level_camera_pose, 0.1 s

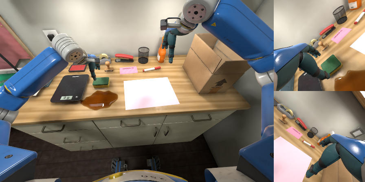R 136 247 429, 0 100 0, -5 0 100, 96, tips 15 -12 123, 21 106 124, 4 106 125. L -225 377 447, 0 100 0, 5 0 -100, 73, tips 15 -5 126, 21 -92 126, 4 -95 125. Base. Head -3 50. Camera 1349, 0 77 64, 100 0 0
R534562357500600500495500600096t500500500i500500500m500500500 L444594362500600500505500400073t500500500i500500500m500500500 B500500500 E500500

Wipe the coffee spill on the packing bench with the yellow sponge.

L445597362500600500505500400084t500508498i500496499m500498500
